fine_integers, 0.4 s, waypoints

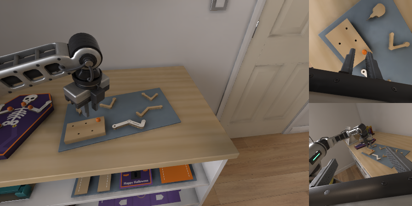R 385 -232 314, 3 100 -7, 99 -4 -11, 110. L 430 295 86, 10 29 -95, 94 -33 0, 25. Camera 124 18 403, 76 17 -63, 21 -98 0
38461,-23249,31360,-13359,-11587,-11178,11000,42953,29526,8646,-23988,-16977,-3733,2488

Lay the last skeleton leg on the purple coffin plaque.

38462,-23253,31336,-13366,-11574,-11189,11000,46232,17203,7303,-22789,-18538,-3394,2488
